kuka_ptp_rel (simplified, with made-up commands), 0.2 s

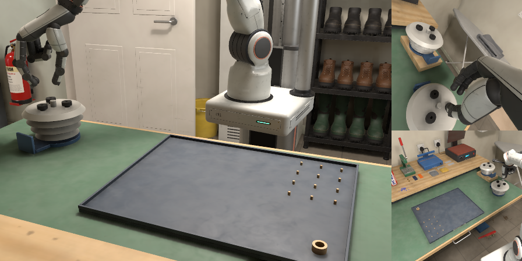R joints 28 16 94 -34 43 27, 634 -347 996, 2 0 -100, 61 -79 1, 34, tips 21 39 176, 33 94 178, 9 94 178, -14 57 94, -31 56 84. Torso joints 441. Base. Camera 1359 527 1263, -81 -46 -36, -50 87 0

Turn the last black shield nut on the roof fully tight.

PTP_REL {A1 -1.02, A2 2.98, A3 -1.92, A4 3.59, A5 -2.26, A6 -5.22}
GRIP(34.0)
